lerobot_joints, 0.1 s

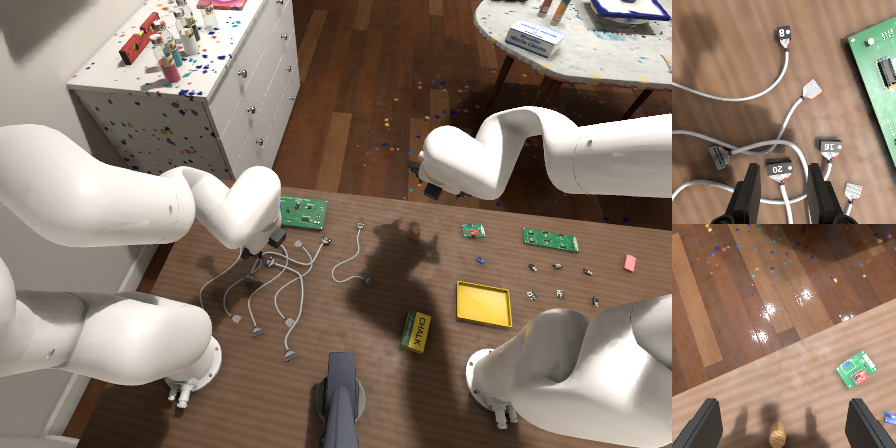R joints 59 -15 -36 147 -57 39 95, 470 -223 160, 44 -24 -87, -49 -87 0, 89. L joints 10 -20 23 165 -7 35 99, 322 209 79, 10 18 -98, 88 -48 1, 36. Camera -89 4 796, 56 3 -83, 6 -100 0
{"right_j1.pos": 58.7, "right_j2.pos": -15.0, "right_j3.pos": -36.3, "right_j4.pos": 147.3, "right_j5.pos": -56.7, "right_j6.pos": 38.8, "right_j7.pos": 94.8, "right_grip.pos": 99, "left_j1.pos": 9.9, "left_j2.pos": -20.3, "left_j3.pos": 23.4, "left_j4.pos": 164.5, "left_j5.pos": -7.1, "left_j6.pos": 34.8, "left_j7.pos": 99.3, "left_grip.pos": 41}

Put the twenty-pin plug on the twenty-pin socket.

{"right_j1.pos": 58.7, "right_j2.pos": -15.0, "right_j3.pos": -36.2, "right_j4.pos": 147.2, "right_j5.pos": -56.7, "right_j6.pos": 38.9, "right_j7.pos": 94.9, "right_grip.pos": 99, "left_j1.pos": 8.7, "left_j2.pos": -16.7, "left_j3.pos": 27.4, "left_j4.pos": 163.6, "left_j5.pos": -7.0, "left_j6.pos": 34.4, "left_j7.pos": 109.1, "left_grip.pos": 41}
